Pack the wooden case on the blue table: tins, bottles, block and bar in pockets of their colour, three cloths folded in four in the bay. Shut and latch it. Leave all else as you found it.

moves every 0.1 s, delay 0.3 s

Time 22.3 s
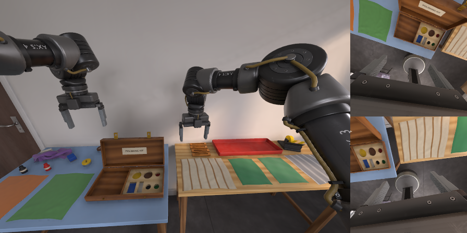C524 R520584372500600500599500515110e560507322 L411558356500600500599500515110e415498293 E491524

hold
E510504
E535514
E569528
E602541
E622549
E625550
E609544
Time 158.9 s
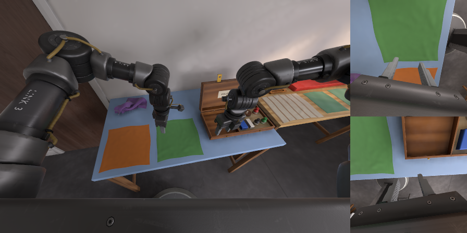C552 R554626327500600500593500536048e609532319 L483634338500600500489500401054e427540332 E500552

R490503512500482500500 L497510500500494500500
R489505511500481500500 L497511500500494500500
R489506511500481500500 L496511499500494500503
R488506511500481500500 L496511499500495500500
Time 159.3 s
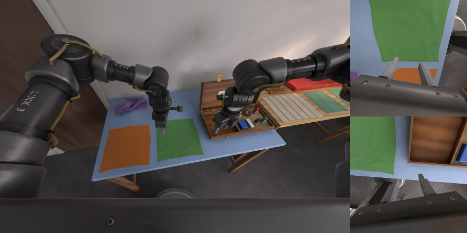C552 R551627331500600500585500553051e605533321 L482637338500600500494500400054e427543332 E500552

R488507510500482500500 L497510500500495500500
R487508509501482500503e485502507 L497511500500495500500
R486509509501481501500e484503507 L497512499500494500500
R486509509500481501500 L497511499501494500500
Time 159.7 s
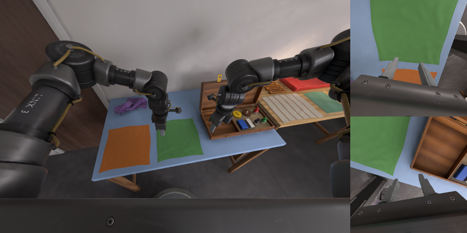C552 R547629335500600499569500573051e600534324 L480641338500600500502500400057e426546333 E500552

R486509508500481500500 L497511499501494500500
R486510507500481500500 L498512499500494500500
R485511507501481500500 L498512500500494500500
R484512506500482500500 L498511500500495500500
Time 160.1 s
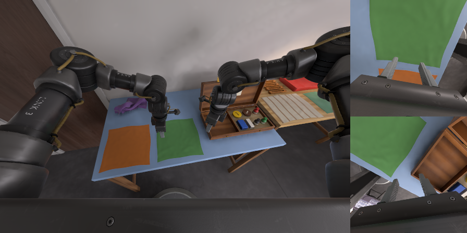C552 R542633339500600500549500587054e594536327 L479646338500600500509500400057e425550333 E500552

R483513506500482500500 L498511499500496500500
R479517505500481500500 L498512498
R477520505500481500500 L498512498
R476523504501481500500e473512507 L498512498
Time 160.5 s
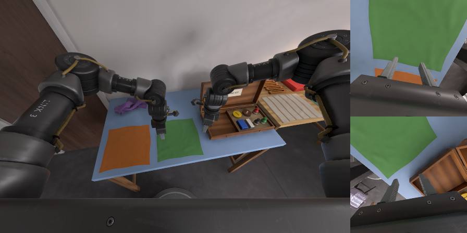C552 R536637341500600500526500597054e587539329 L478650337500600500516500401057e425554333 E500552

R478526503501482500500 L499512498
R482528501501482501500 L499512497
R488529501500483501500 L500512496e503506500
R494528500500488500500 L500511496
